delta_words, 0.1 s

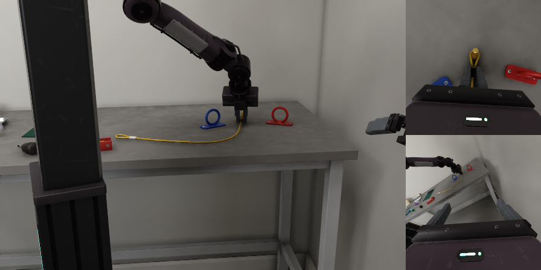R 314 228 653, -9 34 94, 92 40 -6, 110. L 123 403 1427, 9 87 49, 99 0 -17, 12. Base. Camera 421, 0 31 95, 100 1 0

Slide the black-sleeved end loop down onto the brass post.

R right 0 L down 1 away 1 open 24 B500500500
